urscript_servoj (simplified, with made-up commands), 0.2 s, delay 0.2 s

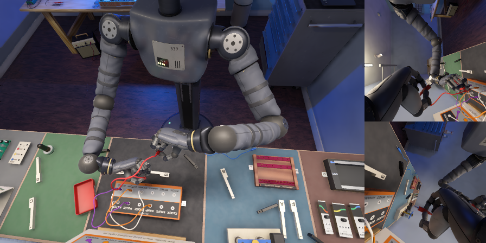R joints 36 16 -28 77 98 -83 -146, 547 7 213, 43 80 -43, -87 49 4, 0, tips 18 35 106, 19 55 108, 6 45 63, -10 42 56, -22 42 51. L joints 45 41 -28 118 98 -66 -82, 485 64 400, 60 -52 -61, 54 82 -18, 0, tips 18 -36 107, 19 -55 107, 7 -45 63, -10 -43 56, -22 -42 51. Torso joints 843. Base. Camera 621 221 944, -43 -17 -88, -26 96 -6
right: servoj([0.6321, 0.2728, -0.4932, 1.3361, 1.7117, -1.4529, -2.5510])
right: rq_move(255)
right: set_thumb([0.018, 0.035, 0.106])
right: set_index([0.019, 0.055, 0.108])
right: set_middle([0.006, 0.045, 0.063])
right: set_ring([-0.010, 0.042, 0.056])
right: set_little([-0.022, 0.042, 0.051])
left: servoj([0.7768, 0.7074, -0.4923, 2.0564, 1.7115, -1.1445, -1.4236])
left: rq_move(255)
left: set_thumb([0.018, -0.036, 0.107])
left: set_index([0.019, -0.055, 0.107])
left: set_middle([0.007, -0.045, 0.063])
left: set_ring([-0.010, -0.043, 0.056])
left: set_little([-0.022, -0.042, 0.051])
set_torso([0.843])
set_base([0.000, 0.000, 0.0000])

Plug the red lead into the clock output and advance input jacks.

right: servoj([0.6273, 0.2629, -0.4957, 1.3175, 1.6519, -1.3724, -2.5306])
right: set_thumb([0.018, 0.041, 0.102])
right: set_index([0.020, 0.049, 0.104])
right: set_ring([-0.011, 0.042, 0.056])
left: servoj([0.4770, 0.7306, -0.4866, 2.0273, 1.5959, -0.9172, -1.7423])
left: rq_move(254)
left: set_thumb([0.018, -0.047, 0.101])
left: set_index([0.022, -0.041, 0.097])
left: set_middle([0.007, -0.045, 0.062])
set_base([0.000, 0.000, -0.0003])
